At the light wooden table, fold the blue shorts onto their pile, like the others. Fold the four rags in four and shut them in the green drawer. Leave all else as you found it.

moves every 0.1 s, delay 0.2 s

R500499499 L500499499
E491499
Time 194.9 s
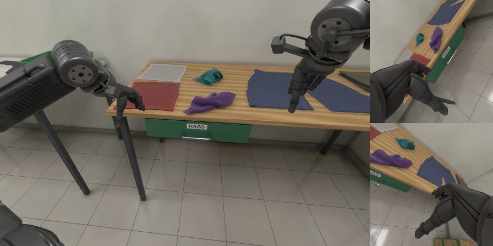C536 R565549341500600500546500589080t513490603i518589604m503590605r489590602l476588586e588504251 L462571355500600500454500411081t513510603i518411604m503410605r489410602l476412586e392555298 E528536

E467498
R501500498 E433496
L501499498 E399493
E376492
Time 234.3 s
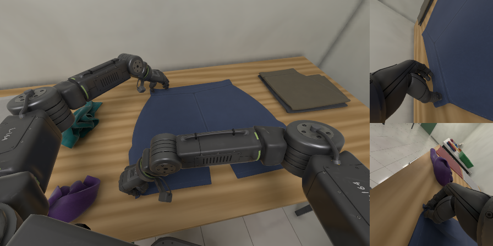C550 R467626291500600500401500489001t512526604i518539604m503540606r489539602l477540592e564575295 L472622402488596525410500457053t513493605i517425605m503429606r490426602l477426592e423570317 E514550

L499498500492502496500
L499498500493501497500
hold
L500499499498501499500
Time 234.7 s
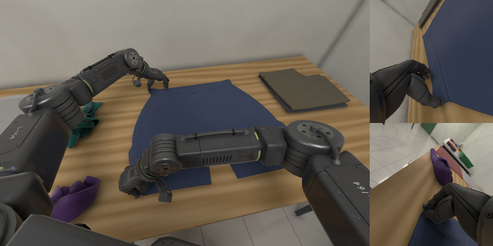C550 R467626291500600500401500489001t512526604i518539604m503540606r489539602l477540592e564575295 L472622402494599515409501460060t512497605i518424605m503425605r490424602l477423591e428570319 E514550

hold
L500499498500500500500
L501499498
hold
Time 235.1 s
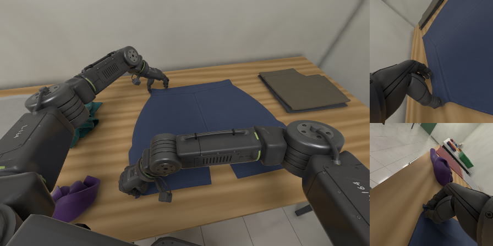C550 R467626291500600500401500489001t512526604i518539604m503540606r489539602l477540592e564575295 L472622402496599513408501460060t512497605i518424605m503425605r490424602l477423591e429570319 E514550

hold
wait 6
L501501498
L501503498
L501505498
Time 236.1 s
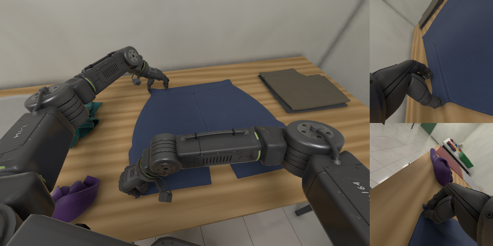C550 R467626291500600500401500489001t512526604i518539604m503540606r489539602l477540592e564575295 L472622402495599513408501460060t512497605i518424605m503425605r490424602l477423591e429570319 E514550

L501506498
L502506498
L502505497
hold
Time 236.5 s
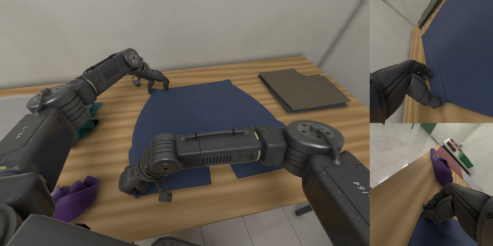C550 R467626291500600500401500489001t512526604i518539604m503540606r489539602l477540592e564575295 L472624402495599513408501460060t512497605i518424605m503425605r490424602l477423591e430571319 E514550

hold
hold
L501500499
L501501499
hold
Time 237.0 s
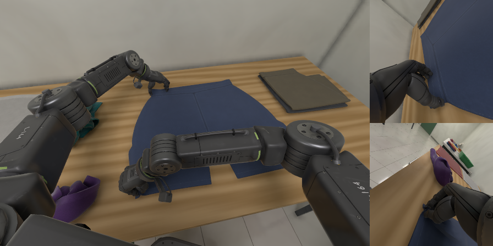C550 R467626291500600500401500489001t512526604i518539604m503540606r489539602l477540592e564575295 L472625402495599513408501460060t512497605i517424605m503425605r490424602l477423591e430572319 E514550

hold
L500500498
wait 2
L501501498t501500500
L501502498
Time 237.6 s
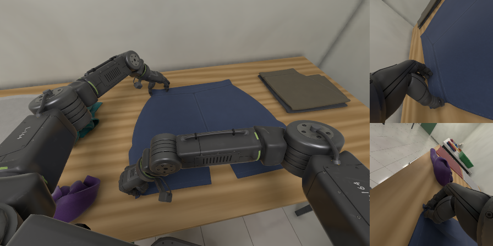C550 R467626291500600500401500489001t512526604i518539604m503540606r489539602l477540592e564575295 L473626402495599513408501460060t512497605i517424605m503425605r490424602l477423591e430572319 E514550

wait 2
Lt501499500i501503501m500502500r500502500l500503501
Lt500496500i501506500m500505500r500505500l500507501
hold
Lt500496500i500504500m500505500r500505500l500504500
Lt500496500i500506500m500505500r500505500l500503500
Lt500496500m500505500r500505500l500504500
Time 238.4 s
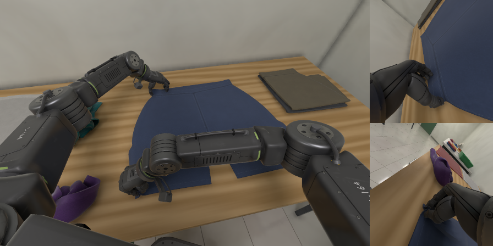C550 R467626291500600500401500489001t512526604i518539604m503541606r489539602l477540592e564575295 L473626402496599513408502460054t512494605i517427605m503429605r490429602l477430592e430572319 E514550

Lt500495500m500505500r500505500
Li500505500m500505500r500505500l500503500
Lt501495500i500505500m500505500r500505500l500503500
Lt501495500i500505500m500505500r500505500l500504500
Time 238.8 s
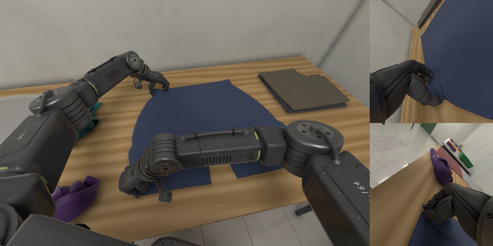C550 R467626291500600500401500489001t512526604i518539604m503541606r489539602l477540592e564575296 L473626402496599513408502460047t512491605i517429605m503435605r490435602l477434592e430572319 E514550

Li501506500m500505500r500505500
Lt500495500m500506500r500505500l500504500
L499502499t500495500m500506500r500505500l500504500
Lt500495500i500505501m500506500r500505500l500504500
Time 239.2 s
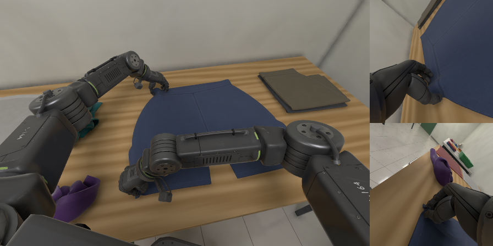C550 R467626291500600500401500489001t512526604i518539604m503541606r489539602l477540592e564575296 L473626402496599513408502460039t513487605i518431605m503439606r490441602l477438592e430572319 E514550

Lt500495500m500506500r500505500l500505500
Lt500495500i500505500m500506500r500505500l500505500
Lt500495500m500506500r500505500l500505500
Lt500494499m500507499r500505500l500506500
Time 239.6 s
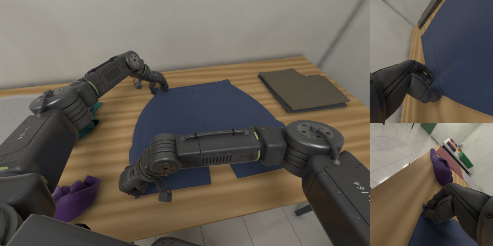C550 R467626291500600500401500489001t512526604i518539605m503541606r489539602l477540592e564575296 L473625403496599513408502460031t513482605i518431606m503446606r490447602l477444592e430572320 E514550

Lt500494500i500505500m500507499r500505500l500506500
Lt500494500i500505500m500507499r500505500l500506500
Li500505500m500507499r500505500l500506500
Lt500494500i500505500m500507499r500505500l500506500
